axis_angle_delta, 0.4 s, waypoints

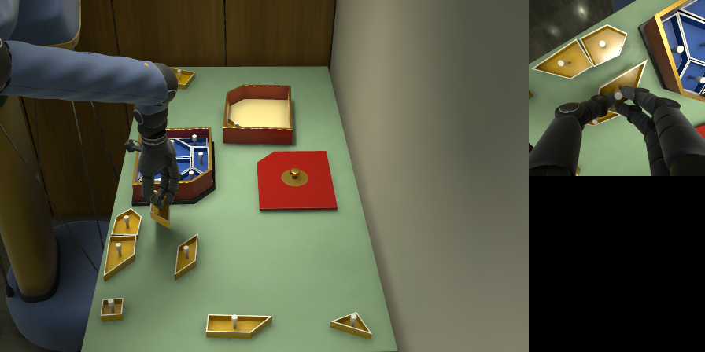R 327 -541 920, 1 1 -100, 65 76 1, 2, tips 0 -13 177, 15 15 179, -15 8 178. Base. Camera 291 -1763 1955, 19 76 -62, 97 -23 2

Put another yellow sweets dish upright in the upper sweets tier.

position: 0.0 0.0 1.5; rotation: -0.29 0.96 0.01 0.4; gripper: 0.0; thumb: 0.0 0.4 -0.1; index: 0.0 -0.6 -0.2; middle: 0.0 0.0 0.0
base: 0.0 0.0 0.0
